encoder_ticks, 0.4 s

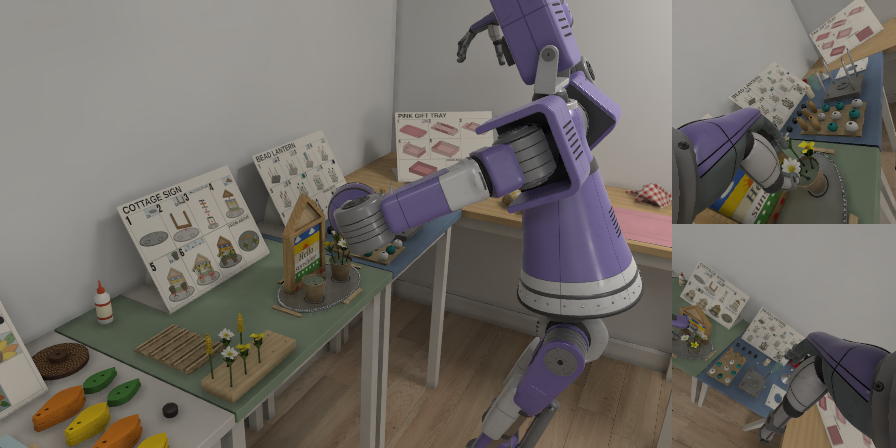R joints 136 82 -63 109 -82 113 -152, 301 -383 588, 0 0 -100, 100 0 0, 96, tips 15 -12 123, 21 106 124, 4 106 125, -13 107 122. L joints 74 38 -86 99 38 -33 36, 505 2 152, 18 -19 -96, -70 67 -26, 39, tips 17 -20 124, 20 -74 125, 4 -73 125, -10 -40 66. Torso joints 520. Base. Camera -223 1258 799, 48 -79 -39, -86 -52 0
3599,2985,1329,3291,1115,3332,323,96,15,-12,123,21,106,124,4,106,125,-13,107,122,2888,2476,1070,3179,2483,1673,2458,39,17,-20,124,20,-74,125,4,-73,125,-10,-40,66,520,0,0,2048

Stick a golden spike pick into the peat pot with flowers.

3599,2985,1329,3291,1115,3332,323,96,15,-12,123,21,106,124,4,106,125,-13,107,122,2894,2482,1071,3188,2492,1668,2456,43,15,-18,124,23,-76,125,6,-76,125,-10,-40,66,520,0,0,2048
